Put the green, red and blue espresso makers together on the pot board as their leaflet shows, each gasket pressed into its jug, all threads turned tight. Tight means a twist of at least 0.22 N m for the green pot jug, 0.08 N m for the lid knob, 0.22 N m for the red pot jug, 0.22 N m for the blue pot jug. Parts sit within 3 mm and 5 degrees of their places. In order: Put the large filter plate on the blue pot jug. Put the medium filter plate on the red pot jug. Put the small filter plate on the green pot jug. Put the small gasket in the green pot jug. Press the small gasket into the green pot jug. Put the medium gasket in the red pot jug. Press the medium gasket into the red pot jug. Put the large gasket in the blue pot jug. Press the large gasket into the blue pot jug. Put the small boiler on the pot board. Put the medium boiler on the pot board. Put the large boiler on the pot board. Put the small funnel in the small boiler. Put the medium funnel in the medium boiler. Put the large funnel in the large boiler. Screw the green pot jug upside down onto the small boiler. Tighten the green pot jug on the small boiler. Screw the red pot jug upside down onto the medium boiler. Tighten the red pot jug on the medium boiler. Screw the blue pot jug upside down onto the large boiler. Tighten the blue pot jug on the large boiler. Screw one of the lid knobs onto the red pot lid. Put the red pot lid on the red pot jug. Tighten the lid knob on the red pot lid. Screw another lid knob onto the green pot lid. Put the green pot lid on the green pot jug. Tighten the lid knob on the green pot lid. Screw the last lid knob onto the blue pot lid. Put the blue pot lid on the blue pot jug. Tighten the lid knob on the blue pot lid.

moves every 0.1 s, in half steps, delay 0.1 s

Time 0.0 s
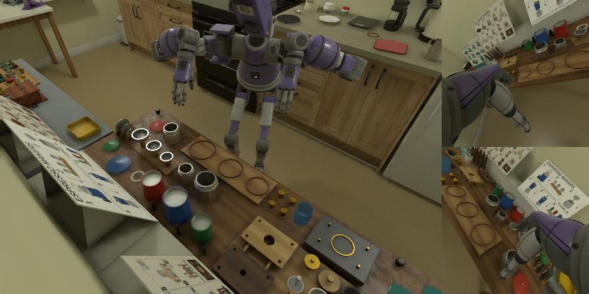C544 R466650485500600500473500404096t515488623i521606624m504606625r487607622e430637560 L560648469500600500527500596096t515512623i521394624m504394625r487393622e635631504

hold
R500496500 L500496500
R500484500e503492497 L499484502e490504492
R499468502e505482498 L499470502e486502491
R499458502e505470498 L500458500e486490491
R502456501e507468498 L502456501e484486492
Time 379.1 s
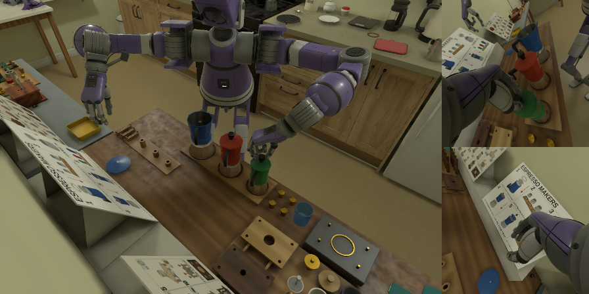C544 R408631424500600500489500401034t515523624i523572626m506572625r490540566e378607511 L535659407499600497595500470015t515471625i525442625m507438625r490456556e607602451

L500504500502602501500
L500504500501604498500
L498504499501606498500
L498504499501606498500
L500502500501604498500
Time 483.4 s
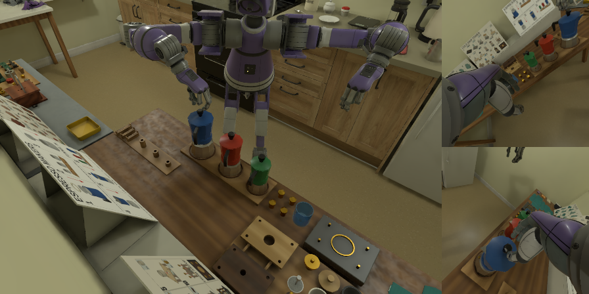C544 R481643457500600500585500447034t515522624i524571626m506572626r490540566e415605526 L611631441500600500572500570034t515478624i524429625m506428626r490460566e659608518

R500528500
R500518500
R500508500
hold
hold
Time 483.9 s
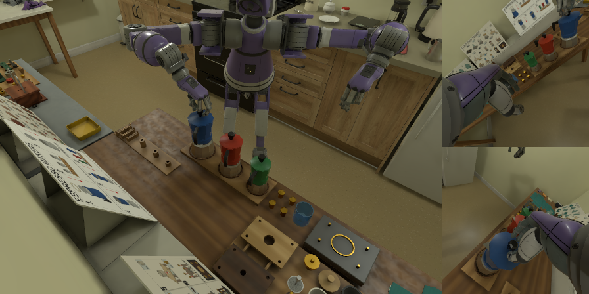C544 R481649457500600500585500447034t515522624i524571626m506572626r490540566e415608526 L611631441500600500572500570034t515478624i524429625m506428626r490460566e659608518

Rt500505500i500493500m500494500
hold
Ri500493500m500494500
Rt500504500i500493499m500494499
Rt500504500i500493499m500494499
Rt500504500i499498499m500495500
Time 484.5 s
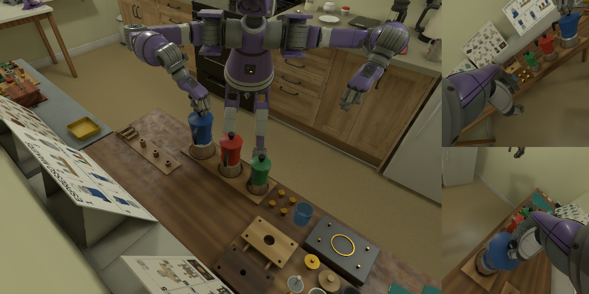C544 R481649457500600500585500447020t515528624i524563626m506563625r490540566e415608526 L611631441500600500572500570034t515478624i524429625m506428626r490460566e659608518

Rt500499500m500495500
Rt500504499i499496499m500499499
Rt501509498i499493499m500497498r500500497
Rt501510497
Ri499493498r500500497
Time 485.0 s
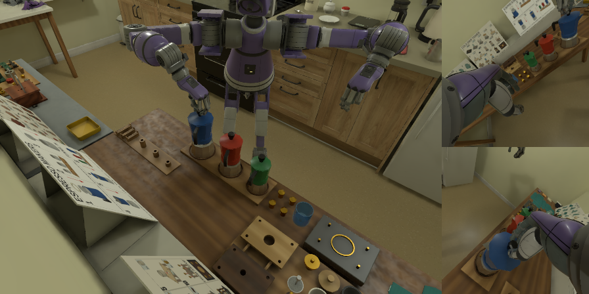C544 R481649457500600500585500447018t515529624i524562626m506561625r490540565e415608526 L611631441500600500572500570034t515478624i524429625m506428626r490460566e659608518

Rm500496499r500500497
Rr500500497
hold
Rr500500497
R500498500
R500496500
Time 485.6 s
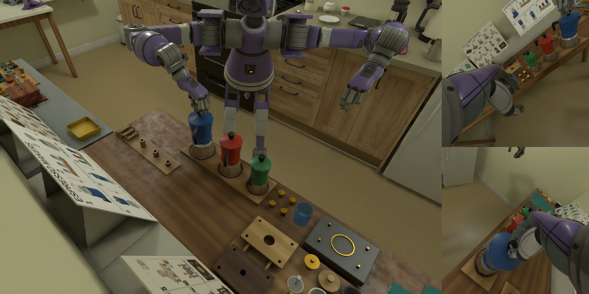C544 R481649457500600500585500447017t515529624i524562626m507561625r490541560e415608526 L611631441500600500572500570034t515478624i524429625m506428626r490460566e659608518

R501496498r500501498
hold
hold
Rm499497498r500501499
hold
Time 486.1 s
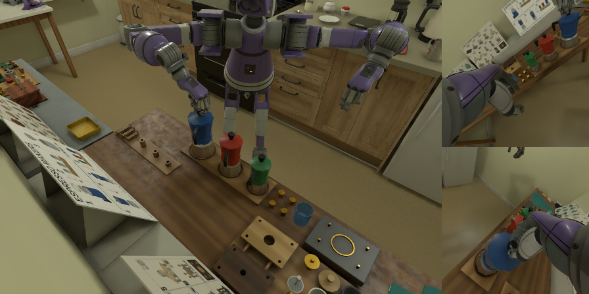C544 R481648457500600500585500447017t515529624i524561626m507561625r490541557e415608526 L611631441500600500572500570034t515478624i524429625m506428626r490460566e659608518

hold
hold
R500500500500512500500
R500500500500524500500
R500498500500528500500
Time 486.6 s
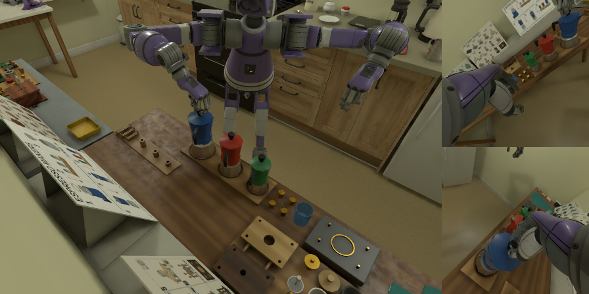C544 R481648457500600500584500446017t515529624i524561626m506560624r490542556e415608526 L611631441500600500572500570034t515478624i524429625m506428626r490460566e659608518

R500498500500526500500
R500500500499516502500
hold
R500504500
R500506500
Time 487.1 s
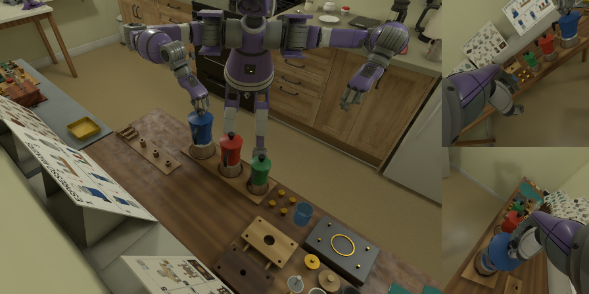C544 R481648457499600500571500430017t515529624i524561626m506560624r490542556e414607528 L611631441500600500572500570034t515478624i524429625m506428626r490460566e659608518

hold
Rt501510498r500501499
R498504499t501512498i499493498m500496499
Rt501513497i499492498
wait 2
R498502499
R500498500500502500500
R500498500500512500500
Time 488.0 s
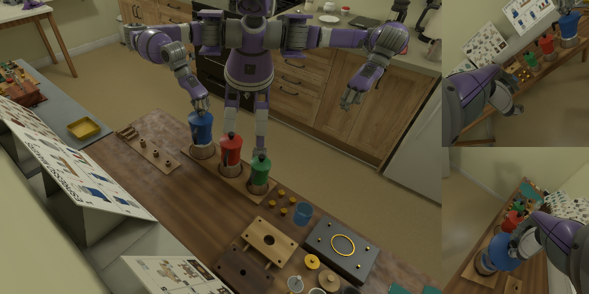C544 R481649457499600500571500430016t515530624i525562626m506560625r490543555e414607528 L611631441500600500572500570034t515478624i524429625m506428626r490460566e659608518

R499500502500524500500t501510497
R499500502500530500500t501508498i498493498m500497499
R500500500500528500500
R500498500500516500500t502510498
Rt502509498i499494498
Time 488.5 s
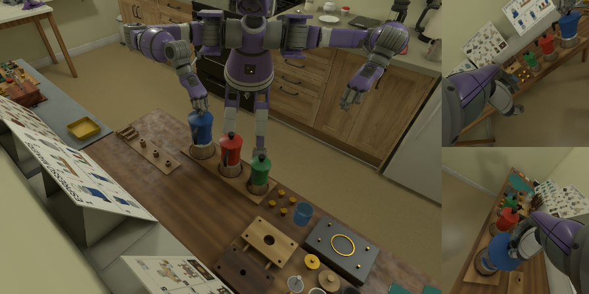C544 R481649457500600500555500417017t514529624i524561626m506561625r490543555e414607529 L611631441500600500572500570034t515478624i524429625m506428626r490460566e659608518

R500502500
R500506500500500500500
hold
R500502500
hold
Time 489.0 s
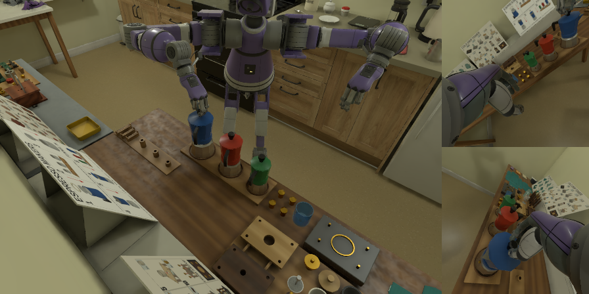C544 R481649457500600500554500416017t514529624i524561626m506561625r490543555e414607529 L611631441500600500572500570034t515478624i524429625m506428626r490460566e659608518

hold
Rt501504499i499497499m500498499
Rt500499500i500499500m500499500
Ri500501500m500501500
Rt500499500i500502500m500502500
Rt500498500i500503500m500503500
Rt500497500i500503500m500503500
Rt501493500i500509500m500509500r500498504
Rt501496500i499507500r500497506
Rr500497507
Rr500499506
